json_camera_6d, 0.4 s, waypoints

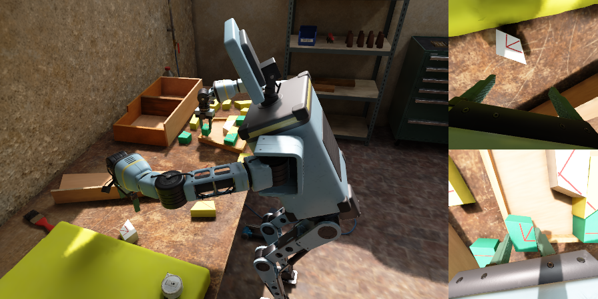R -112 -137 1846, 4 82 56, 95 14 -28, 45. L -397 220 1258, 3 83 56, -71 -38 60, 110. Base. Camera 1007, -3 -83 -56
{"right": {"position": [-0.112, -0.137, 1.846], "rotation": [0.311, -0.547, 0.777, 0.950, 0.145, -0.278], "gripper": 0.045}, "left": {"position": [-0.397, 0.220, 1.258], "rotation": [-0.705, 0.414, -0.576, -0.709, -0.377, 0.596], "gripper": 0.110}, "base": [0.000, 0.000, 0.000]}

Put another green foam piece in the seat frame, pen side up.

{"right": {"position": [-0.113, -0.114, 1.859], "rotation": [0.324, -0.545, 0.773, 0.945, 0.156, -0.286], "gripper": 0.045}, "left": {"position": [-0.396, 0.220, 1.257], "rotation": [-0.705, 0.414, -0.576, -0.709, -0.377, 0.596], "gripper": 0.110}, "base": [0.000, 0.000, 0.000]}
